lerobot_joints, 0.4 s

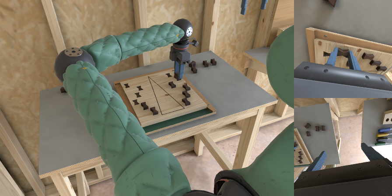R joints 134 64 -119 92 -72 101 -155, 743 -543 279, 0 0 -100, 0 -100 0, 110. L joints 100 11 -97 88 -79 90 -20, 757 -155 53, -4 9 -100, -99 11 5, 33. Torso joints 525. Camera -42 360 641, 73 -32 -61, -44 -90 -6
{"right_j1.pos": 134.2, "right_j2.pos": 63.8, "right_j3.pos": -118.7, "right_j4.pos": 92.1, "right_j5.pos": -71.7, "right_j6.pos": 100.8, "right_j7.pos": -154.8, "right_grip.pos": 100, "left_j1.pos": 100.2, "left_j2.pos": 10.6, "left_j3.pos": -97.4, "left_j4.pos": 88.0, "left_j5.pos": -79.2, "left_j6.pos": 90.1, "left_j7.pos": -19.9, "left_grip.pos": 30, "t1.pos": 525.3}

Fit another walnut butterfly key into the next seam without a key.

{"right_j1.pos": 134.1, "right_j2.pos": 63.8, "right_j3.pos": -118.7, "right_j4.pos": 92.0, "right_j5.pos": -71.7, "right_j6.pos": 100.8, "right_j7.pos": -154.8, "right_grip.pos": 100, "left_j1.pos": 99.2, "left_j2.pos": 13.0, "left_j3.pos": -96.7, "left_j4.pos": 91.0, "left_j5.pos": -81.6, "left_j6.pos": 85.7, "left_j7.pos": -19.1, "left_grip.pos": 21, "t1.pos": 525.3}
